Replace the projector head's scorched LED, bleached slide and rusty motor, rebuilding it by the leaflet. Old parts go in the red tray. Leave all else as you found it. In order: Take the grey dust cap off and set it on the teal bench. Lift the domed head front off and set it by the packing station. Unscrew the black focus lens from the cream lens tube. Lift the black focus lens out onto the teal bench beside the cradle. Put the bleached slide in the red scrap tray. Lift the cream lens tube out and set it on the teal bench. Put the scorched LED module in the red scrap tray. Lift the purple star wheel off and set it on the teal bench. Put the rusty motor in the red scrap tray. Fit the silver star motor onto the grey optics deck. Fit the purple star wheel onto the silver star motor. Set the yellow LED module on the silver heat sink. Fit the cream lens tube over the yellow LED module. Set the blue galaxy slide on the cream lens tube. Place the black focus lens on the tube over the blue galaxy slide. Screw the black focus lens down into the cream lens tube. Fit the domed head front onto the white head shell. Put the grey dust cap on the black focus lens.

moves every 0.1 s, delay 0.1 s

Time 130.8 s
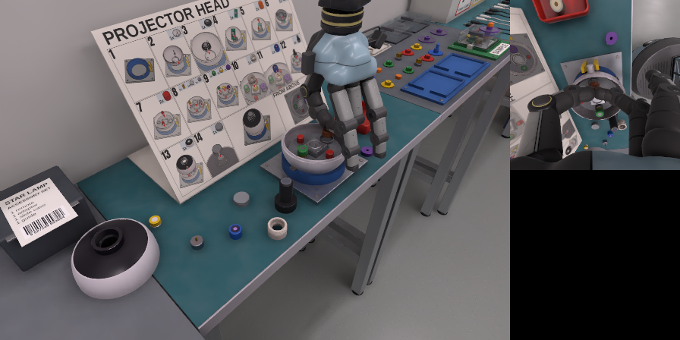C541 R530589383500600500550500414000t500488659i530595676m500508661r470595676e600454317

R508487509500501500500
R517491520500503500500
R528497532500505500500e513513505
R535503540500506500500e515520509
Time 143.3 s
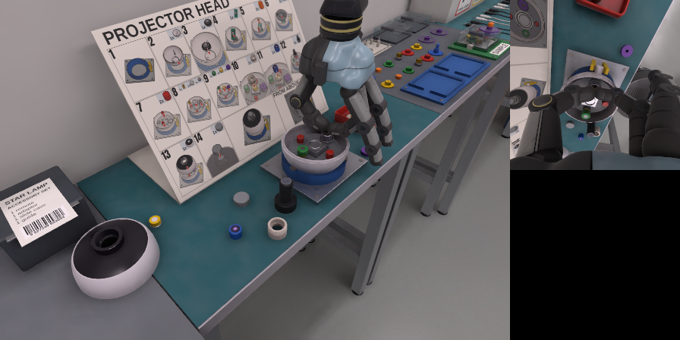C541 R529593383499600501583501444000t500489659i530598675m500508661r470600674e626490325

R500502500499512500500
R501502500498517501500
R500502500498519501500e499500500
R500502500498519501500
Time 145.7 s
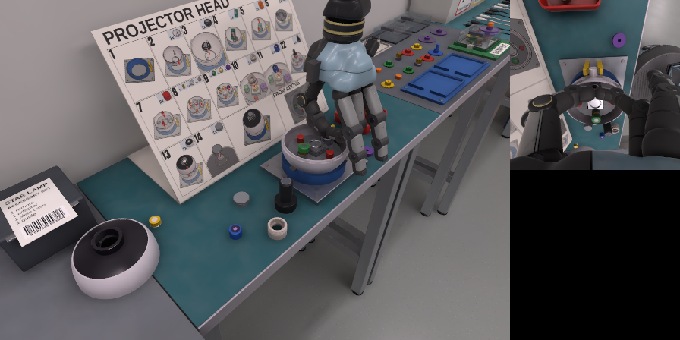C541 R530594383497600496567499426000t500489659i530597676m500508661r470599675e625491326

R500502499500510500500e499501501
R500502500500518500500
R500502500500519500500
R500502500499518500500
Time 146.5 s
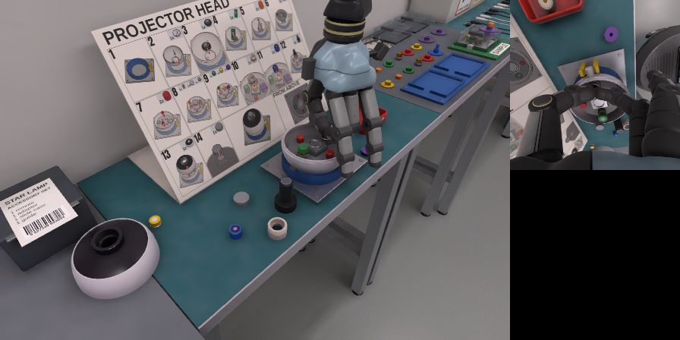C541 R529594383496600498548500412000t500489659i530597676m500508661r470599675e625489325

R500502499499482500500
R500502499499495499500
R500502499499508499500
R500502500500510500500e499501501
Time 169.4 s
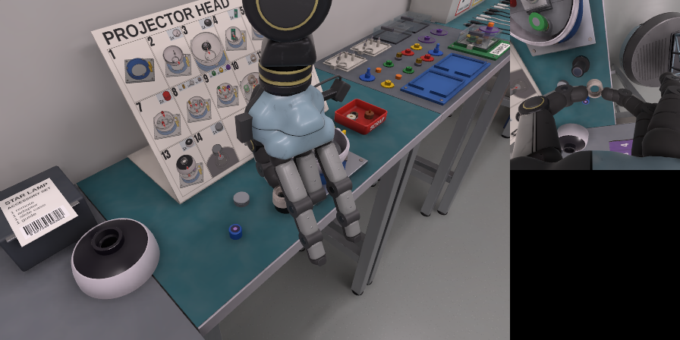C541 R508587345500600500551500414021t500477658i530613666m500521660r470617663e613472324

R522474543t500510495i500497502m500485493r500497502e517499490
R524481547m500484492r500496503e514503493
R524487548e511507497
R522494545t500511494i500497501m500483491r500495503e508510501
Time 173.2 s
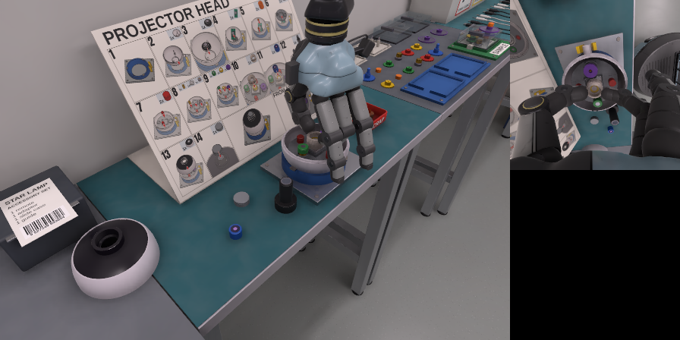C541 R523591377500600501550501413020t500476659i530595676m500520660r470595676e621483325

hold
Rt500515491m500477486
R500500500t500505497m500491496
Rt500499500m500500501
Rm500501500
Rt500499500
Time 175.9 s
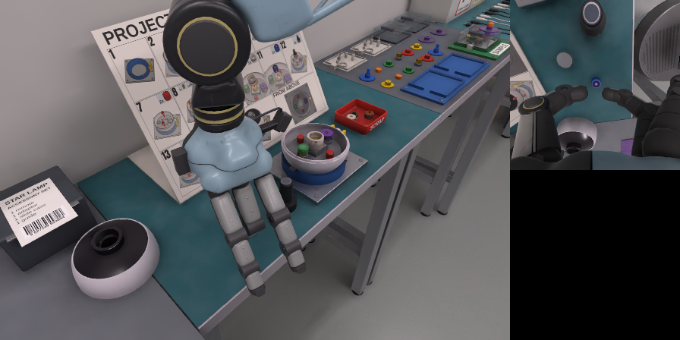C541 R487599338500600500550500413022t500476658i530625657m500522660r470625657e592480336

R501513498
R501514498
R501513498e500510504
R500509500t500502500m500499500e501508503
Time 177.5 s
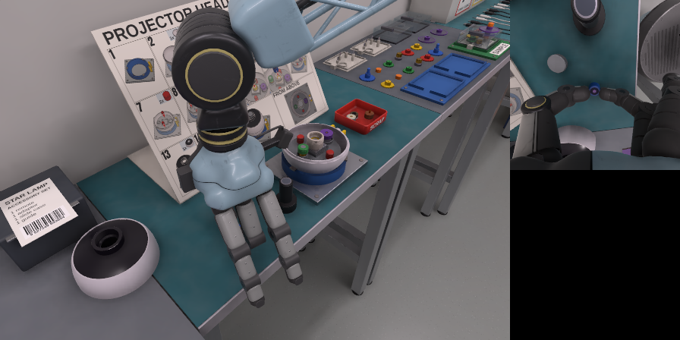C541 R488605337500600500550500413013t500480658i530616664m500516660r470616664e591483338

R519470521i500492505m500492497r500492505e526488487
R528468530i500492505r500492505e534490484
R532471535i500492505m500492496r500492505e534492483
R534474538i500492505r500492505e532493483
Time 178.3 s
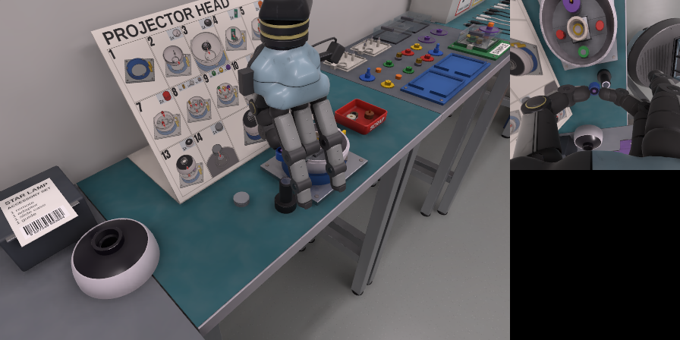C541 R509584361500600500550500413013t500480658i530598675m500516660r470599675e613476326

R532487535e516503492
R523495526
R514501515
R506502506
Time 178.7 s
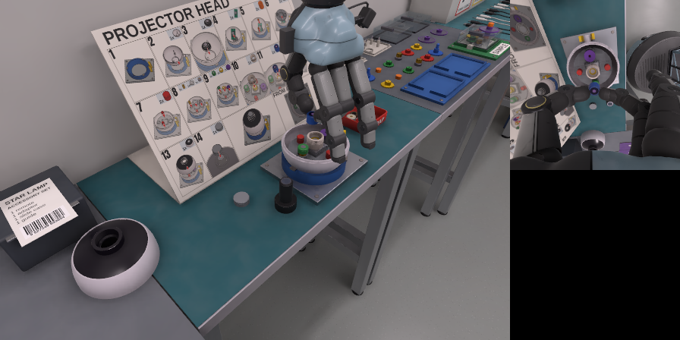C541 R522578376499600500551500414013t500480658i530595676m500516660r470597676e621478322

R502501502
hold
hold
R499505500
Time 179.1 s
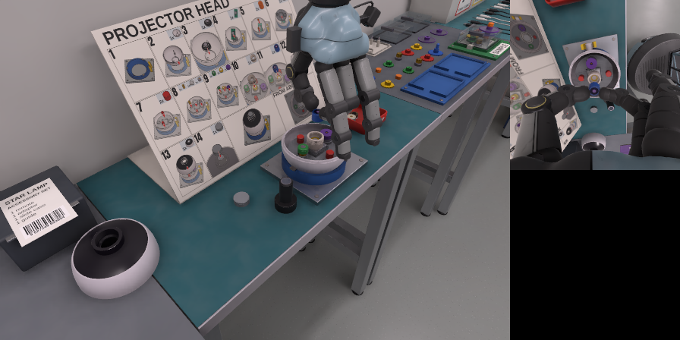C541 R523579377500600500551500414013t500480658i530595676m500516660r470597676e621478322

R499511500
R499518500
R500521500e499512506
R500517500e500510505
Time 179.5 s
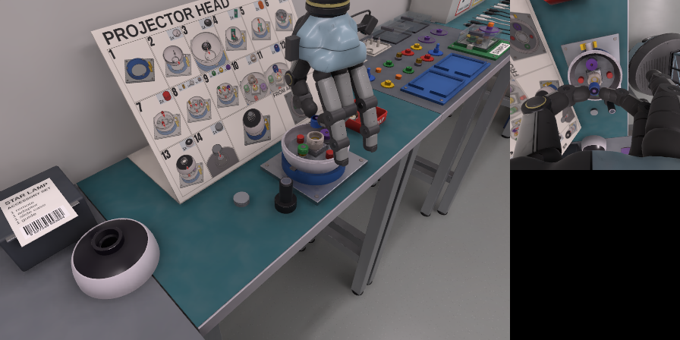C541 R523584377500600500551500414013t500480658i530595676m500516660r470597676e620480324

R500512500e499507504
R500507500e499504503
R500506499e500504502
R500504500
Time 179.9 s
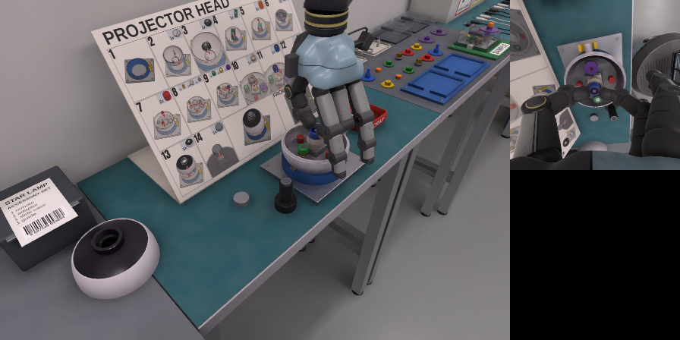C541 R523589377500600500551500414013t500480658i530595676m500516660r470597676e620483325

hold
hold
R500500500
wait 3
Rt500503498m500495498
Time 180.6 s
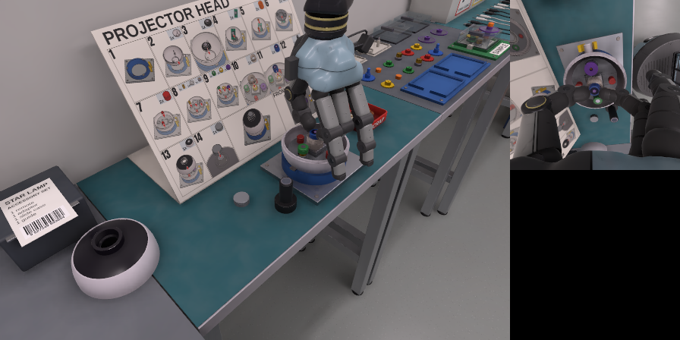C541 R523589377500600500551500414013t500480658i530595676m500516660r470597676e620483325

Rt500501500m500499500
Rt500499500m500501500
hold
Rt500498500m500502500
Rt500498500m500502500
Rt500496500i500502499m500504500r500502499
Rt500497500i500515492r500514492
Ri500517491m500503500r500517490
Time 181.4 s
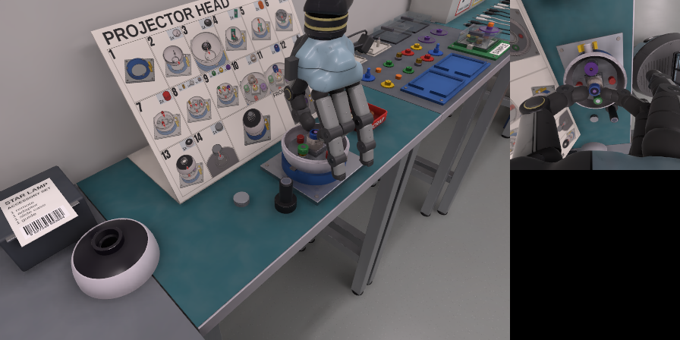C541 R523589377500600500551500414020t500477658i530598675m500520660r470600674e620483325

Ri500516490r500516490
Ri500515489r500513490
Ri500513490r500510492
Ri500510492r500509493
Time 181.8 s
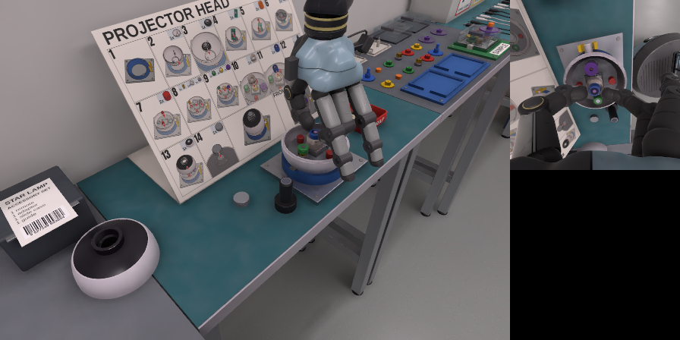C541 R523589377500600500551500414022t500476658i530619662m500521660r470619662e620483325

Rr500506495
R500498500t500498500i500502498m500503500
R500493499t500497500m500504500
R497488495r500502498
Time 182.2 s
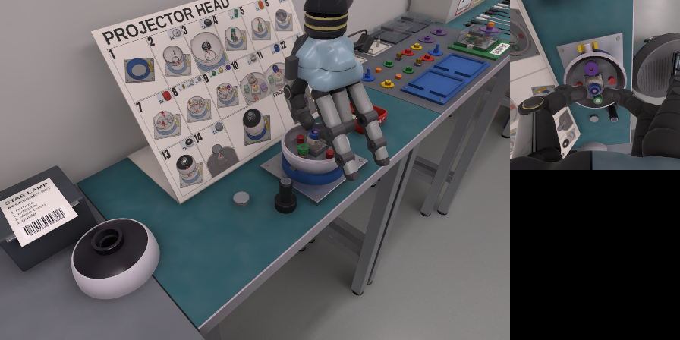C541 R523588377500600500551500414025t500475658i530624657m500523660r470623659e620482325

R491487485
R483490474e494489498
R476496463t500499500e491490500
R474502458r500503497e487492503
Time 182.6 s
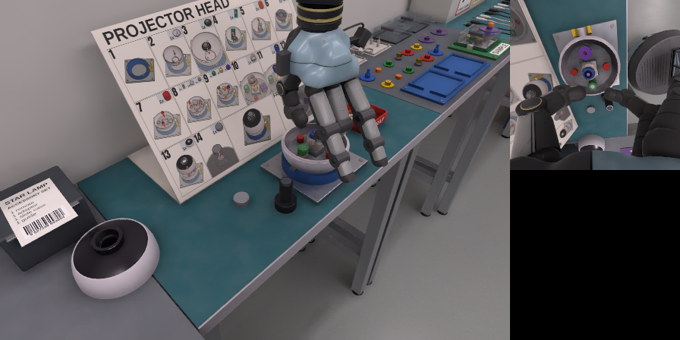C541 R517584367500600501551501414029t500473658i530624657m500525660r470623659e618477324

R474507459e485494505
R479510466e486498506
R487511478499500500500e490502506
R493509489e495504505
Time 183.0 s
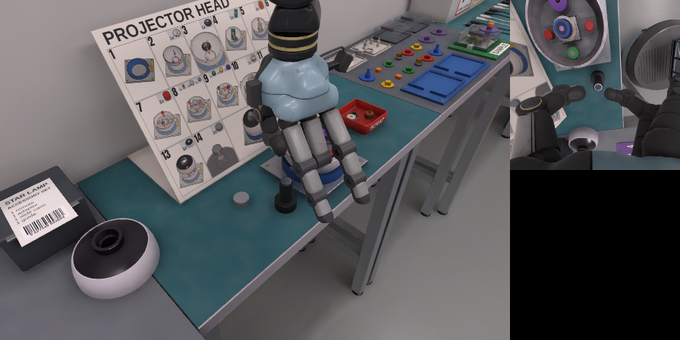C541 R509587354500600501551500414030t500472658i530624657m500525660r470622659e614475325

R497505496
hold
hold
hold
R501505500
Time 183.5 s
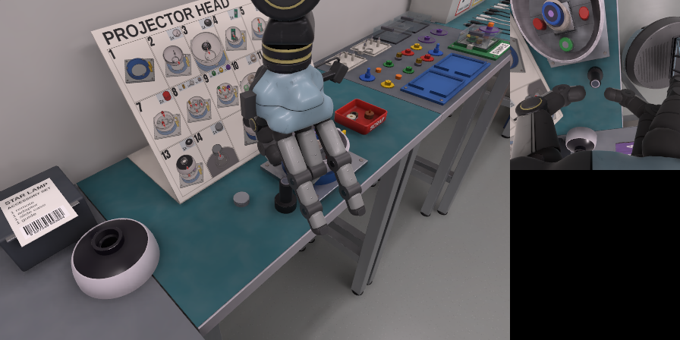C541 R508589352500600500551500414030t500472658i530624657m500525660r470622659e612476327

R501511499
R501518499
R501522500e499512507
R501523500e499513507
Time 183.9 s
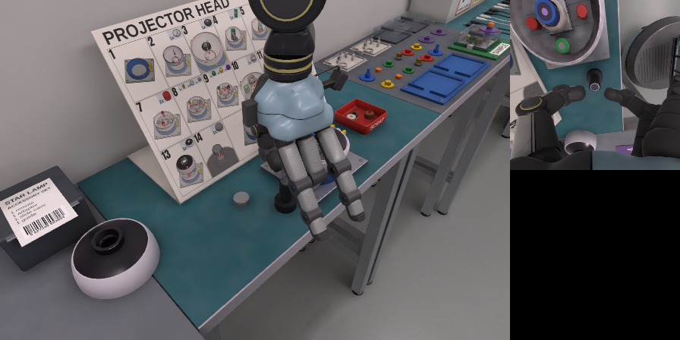C541 R508594352500600500551500414030t500472658i530624657m500525660r470622659e612480329

R500521500e498513507
R500516499500501500500e498509505
R500511500t500502500m500498500r500502498e499506503
R500505500t500505500m500495500e499502501
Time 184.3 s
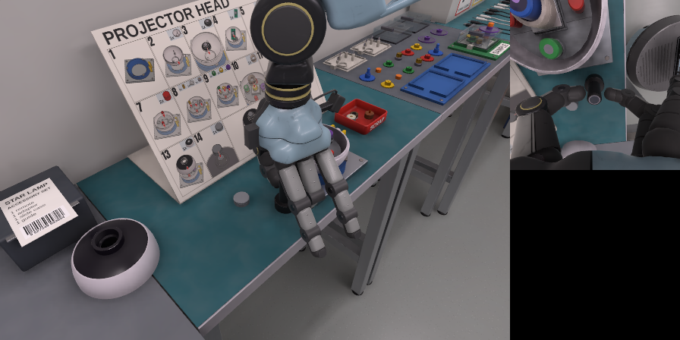C541 R508602352500600500550500413030t500472658i530624657m500525660r470622659e611484331

Re500501501
Rt500504500m500495500r500503497
Rt500503500m500495500
Rt500503500m500495500
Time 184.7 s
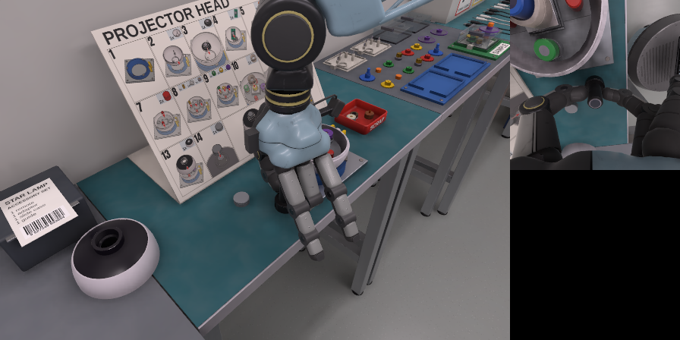C541 R508603352500600500550500413020t500477658i530624657m500520660r470621660e611484331

Rt500499499m500498499r500503497
Rt500501498i500496504m500496497r500501499
Rt500503497i500493506m500493496r500496503
R500499500m500494497r500493505
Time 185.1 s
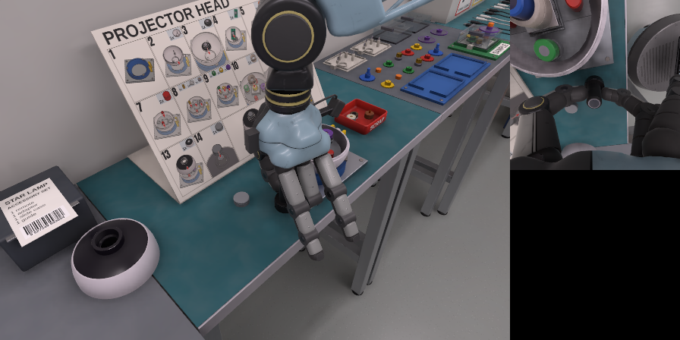C541 R508603352500600500550500413018t500477657i530622660m500518659r470619662e611484331

R500494500t500505498i500492506m500493497r500493506
R500486501i500492506r500496503
R502473503500501500500i500492506r500498501e505485490
R505462507501503500500i500492505e508481486
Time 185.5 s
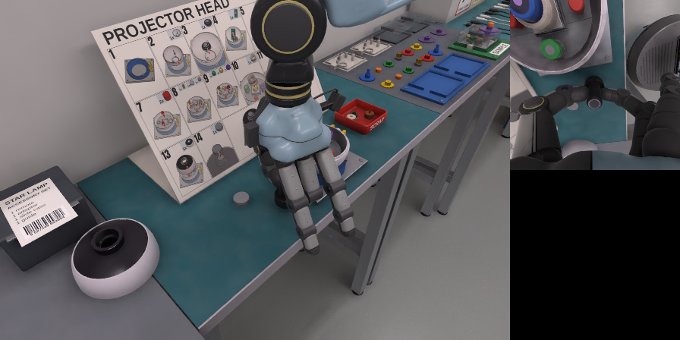C541 R508598353500600500550500413017t500477657i530612667m500518659r470610669e612480329

R510456515500505500500i500492505r500497502e511480484
R513455523500505500500i500492505r500495503e511481484
R518461532500505500500i500492505r500495503e512487486
R522468536500506500500e512492488
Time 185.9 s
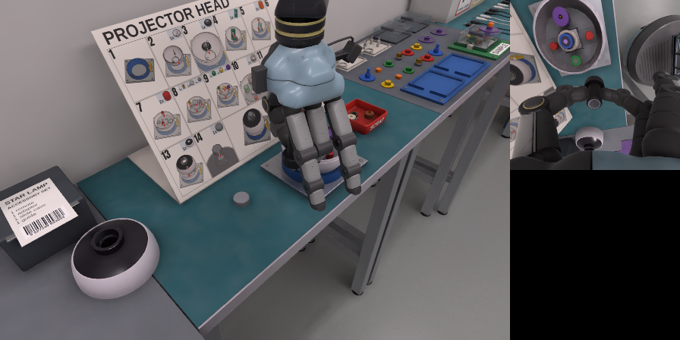C541 R514580361500600500544501410017t500477657i530603673m500518659r470605672e617473323

R524477538500506500500e509498493
R522485536500505500500i500499500r500497501e507501496
R515495526500503500500e503503500
R509502515500502499500i500499500r500497501e501504502
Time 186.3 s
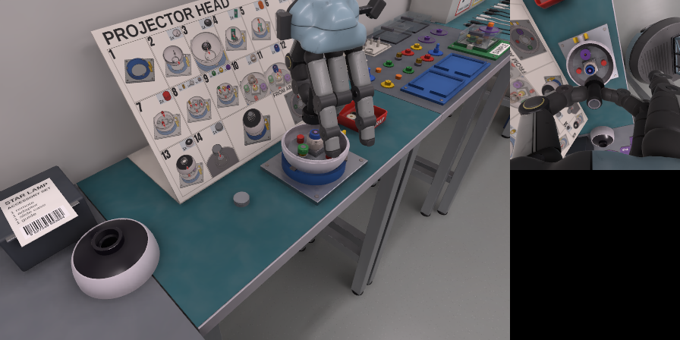C541 R522573375499600500537500407017t500477657i530599675m500518659r470601673e620473321

R503504506i500497501r500496502
R501502502r500495502
R500500500501500500500i500497501r500495502
hold
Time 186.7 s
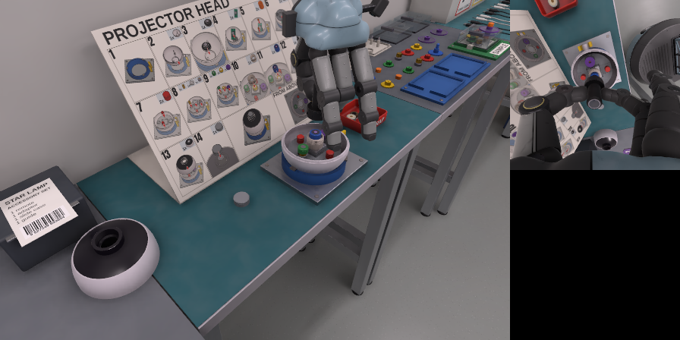C541 R523574377500600500536500407017t500477657i530596676m500518659r470596676e620474321

R500501499
R499507499
R499514499
R499519500
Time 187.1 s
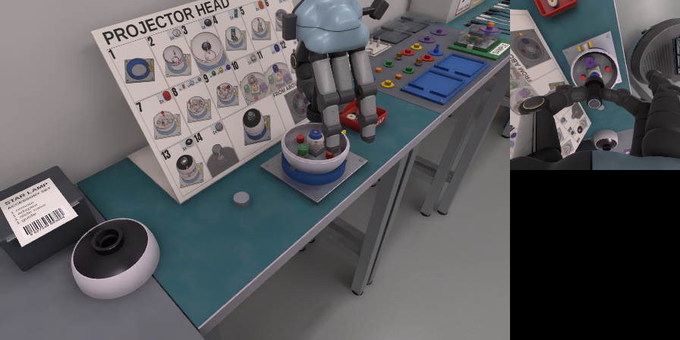C541 R523577377500600500536500407017t500477657i530595676m500518659r470595676e620475322

R500520500
R500517500
R500512499e501508503
R500508499
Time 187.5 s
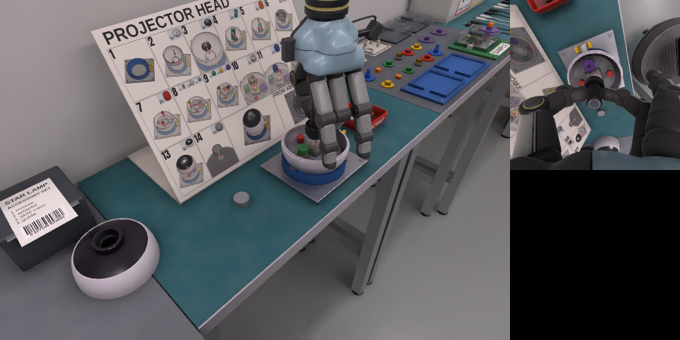C541 R523584377500600500536500407017t500477657i530595676m500518659r470595676e619478324

R500506500
R500504500
hold
R500500500
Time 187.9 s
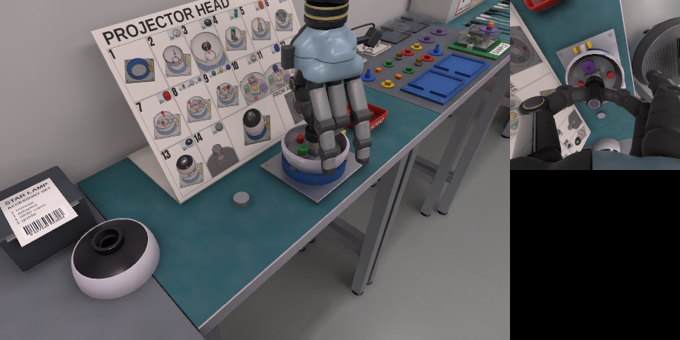C541 R523586377500600500536500407017t500478657i530595676m500518659r470595676e619479324

hold
R500500500500501500500
R500500500500509500500
R500500500500520500500e496493499
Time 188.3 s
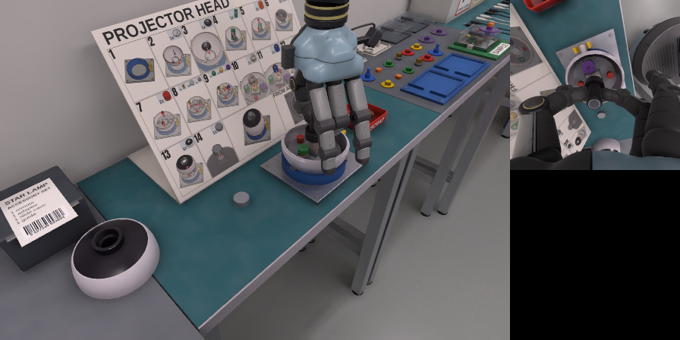C541 R523586377500600500535500406017t500478657i530595676m500518659r470595676e619479324

R499500500500532500500
R499500500500541500500e491485497
R499500501501545500500
R500501501501546500500e489483496
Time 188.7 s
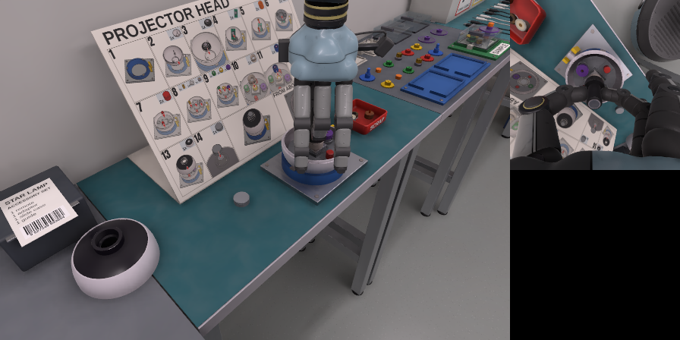C541 R522586377500600500479500402017t500478657i530595676m500518659r470595676e615472323

R500500501500546500500
R500500501500546501500e488484496
R500500501500546500500
R500500500500546500500e486483496
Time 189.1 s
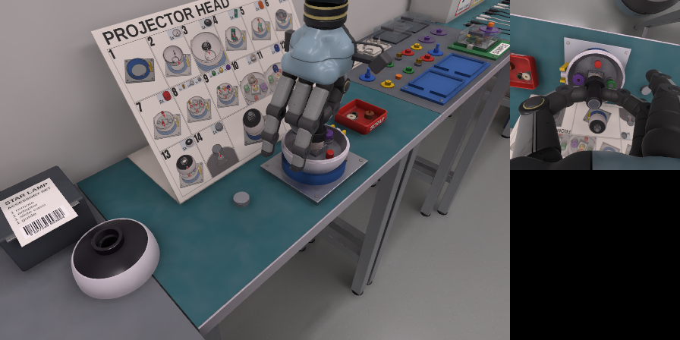C541 R522586377500600500424500435017t500478657i530595676m500518659r470595676e610465321

R500500501500546500500i500499500m500494498r500499500
R500500501501547500500t500502499m500497499e485483495
R500500501500547500500t500499500i500501500m500499500r500501500
R500500501500543500500i500501500m500501500r500501500
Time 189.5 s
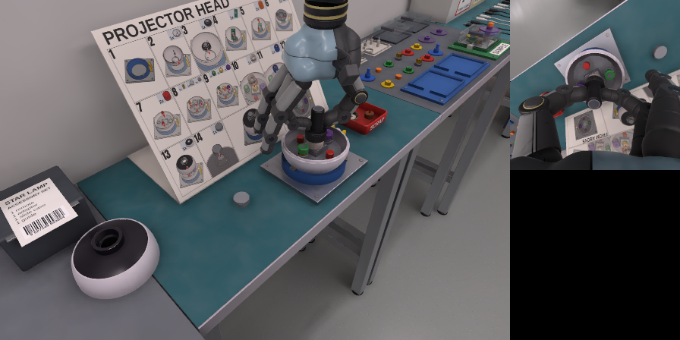C541 R522586377500600500400500497018t500477657i530595676m500518659r470594676e604458319

R501500501500535500500t500499500
R500500500500523500500t500499500m500501500
R500500500500511500500t500498500m500502500
R500500499500497500500t500494500i500505497m500507500r500505497e504503501
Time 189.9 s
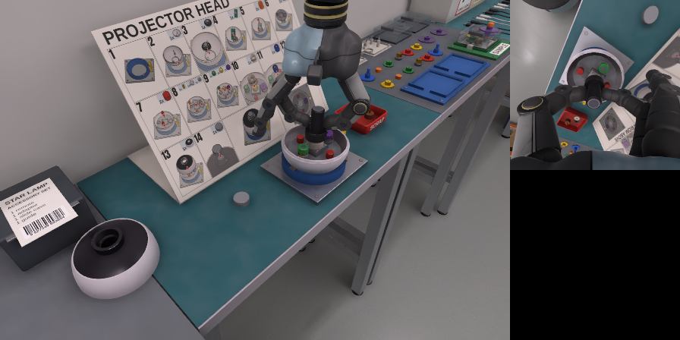C541 R522586378500600500405500532021t500476657i530596676m500520660r470595676e599453317

R500500499500484500500t500489500i500516491m500510500r500516491e510508502
R500500499500471500500i500517490m500510500r500520488
R499500500500461500500t500494500i500516490r500519488e516516505
R499500500500454500500t500498501i500514490r500515489
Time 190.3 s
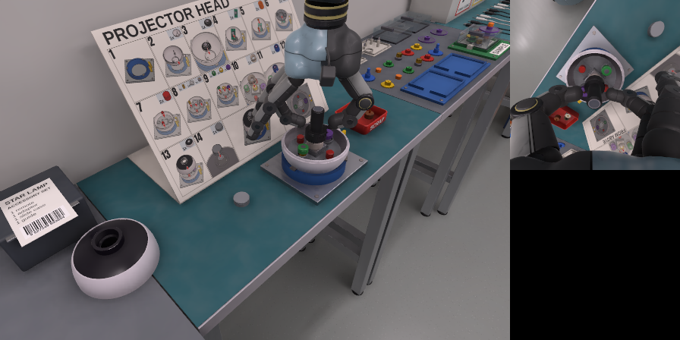C541 R522586377500600500400500497040t500466657i530612667m500530660r470614665e603457318

R500501500500452500500i500511492e519520507
R500501499500452500500i500509493r500507495
R500501499500453500500e516520506
R500502499500454500500
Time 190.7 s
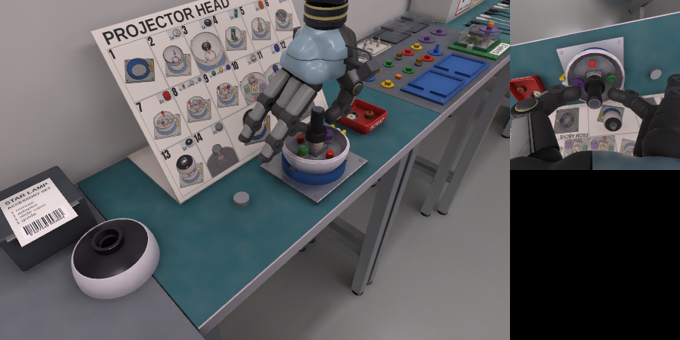C541 R522586377500600500425500434042t500466658i530623658m500531660r470624657e611465321

R500503499500455499500e513521506
R500503499500455499500
R500504499499455500500e512521506
R500504499500454500500e513521505
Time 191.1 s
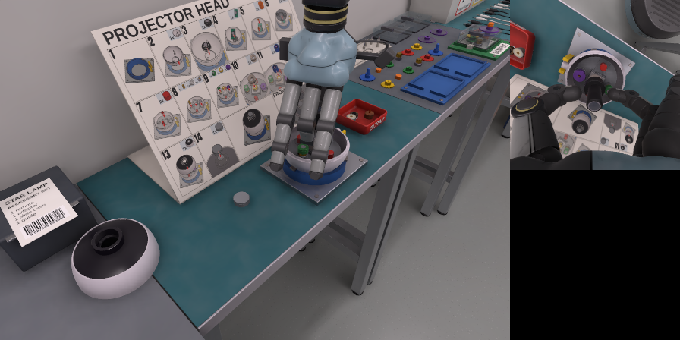C541 R522587377500600500480500402042t500466658i530624657m500531660r470625657e616473323

R500504499500457500500e511520505
R500504499500464500500e507516504
R500504500500473500500t500504500m500498501e504511503
R500502500500485500500t500506500m500496501e502506502
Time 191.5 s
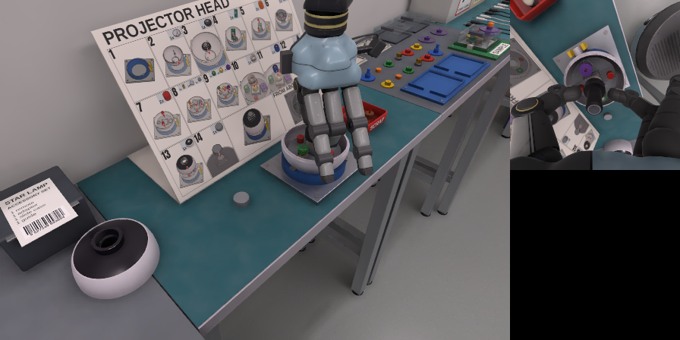C541 R523589377500600500532500405041t500466658i530624657m500531660r470624657e619480325

Rt500506500
Rt500505500m500495500
R500500500500500500500t500499500m500494500
Rt500499499m500497498r500499501
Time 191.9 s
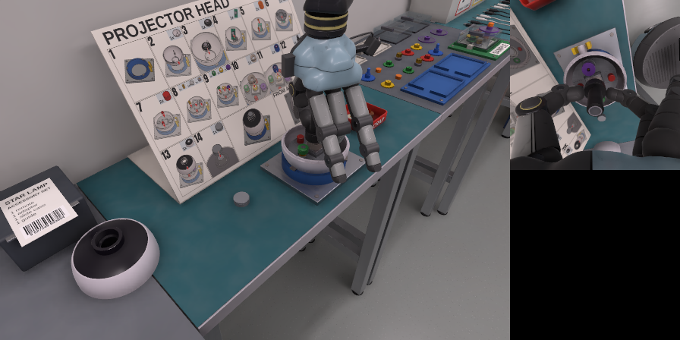C541 R523589377500600500537500407033t500471658i530624657m500527661r470624657e620481325

Rt500501498i500495504m500494497r500496503
R500501500500503500500t500504497i500493506m500493496r500493506
R500500500500513500500i500493506r500493506
R499500500500524500500t500505499i500492506m500493498r500492506e494492499
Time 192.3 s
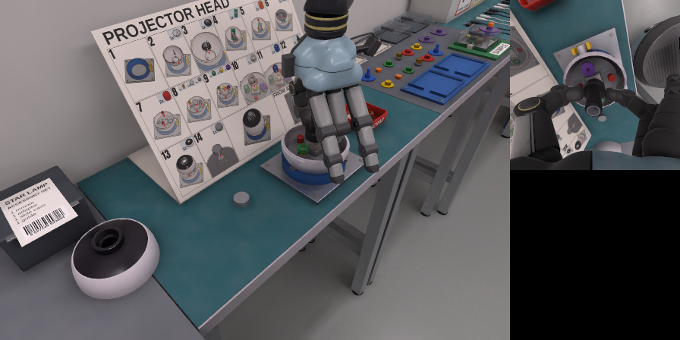C541 R523589377500600500530500405032t500470657i530619662m500526659r470619662e619480325

R499499500500535500500i500492506r500492506
R499500500500542500500t500505499i500492506r500492506e490485497
R500500500500544500500i500492505r500492505
R500500501500544500500i500492505r500492505e489485497
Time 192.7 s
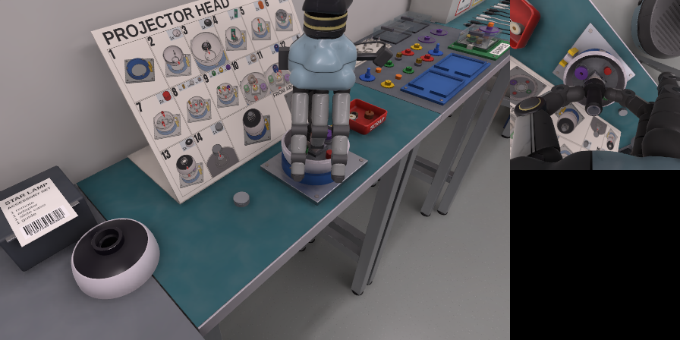C541 R522589377500600500475500403031t500471657i530610669m500526660r470610669e615474324

R500500501500545500500
R500500500500546500500i500493504r500493504e488484497
R500500500500546500500
R500500501500546500500e487483496
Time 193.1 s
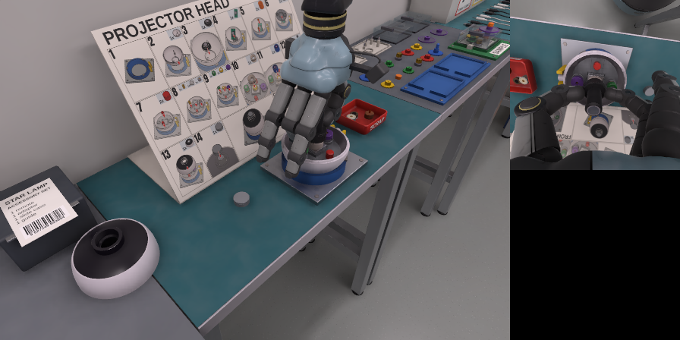C541 R522589377500600500422500438031t500471658i530602673m500526660r470602673e610467322

R500500501500546500500i500496502r500497501
R500500500500546500500e485483495
R501500501501547500500r500498501
R501500501500548500500i500498501m500493497r500496501e484483494
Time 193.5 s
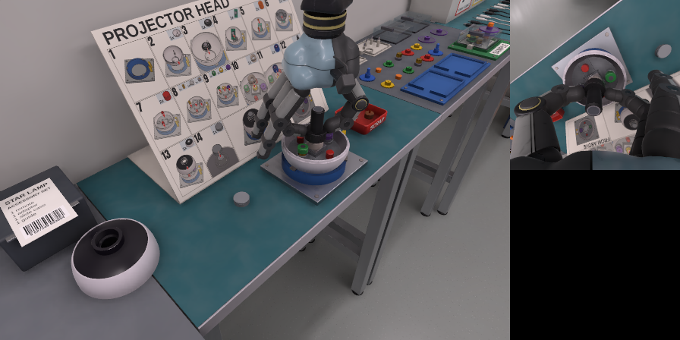C541 R523589377500600500400500500031t500471658i530598675m500526660r470599675e603459320

R500500500500548500500
R501500500500548501500e483484494
R500500500501548500500
R501500500501548500500e481484494
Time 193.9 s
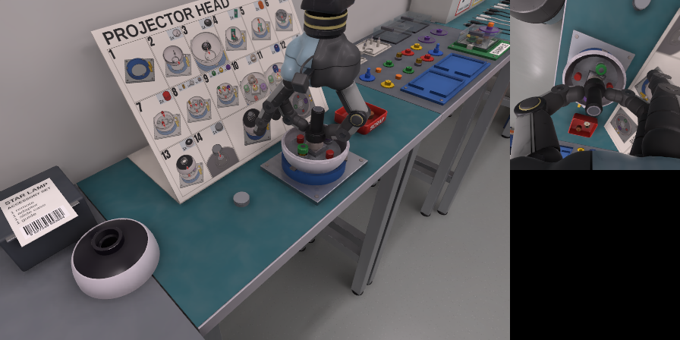C541 R523589378500600500423500563031t500471658i530597676m500526660r470595676e595452317

R500500500500548500500
R501500500500549501500
R501500500500550500500e478485493
R500500499501550500500
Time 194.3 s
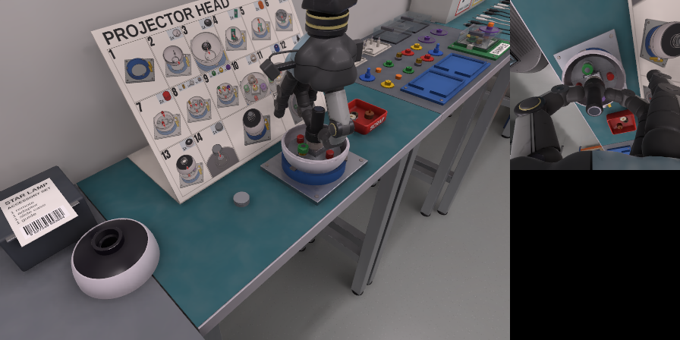C541 R523589377500600500482500598031t500471657i530597676m500525660r470595676e586445315

R501500500501550500500e477487493
R500500500501550500500
R500500499500551500500
R500500499500552500500e476489493
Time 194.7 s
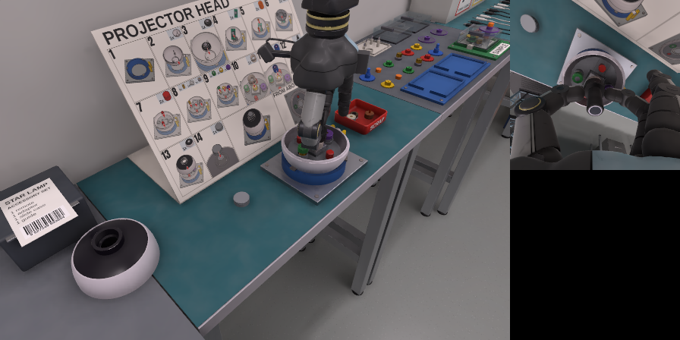C541 R523589377500600500552500586031t500471657i530597676m500525660r470595676e576440311

R500500499500553500500
R501500500501553500500
R500500500501553500500e475492493
R499500499500552500500
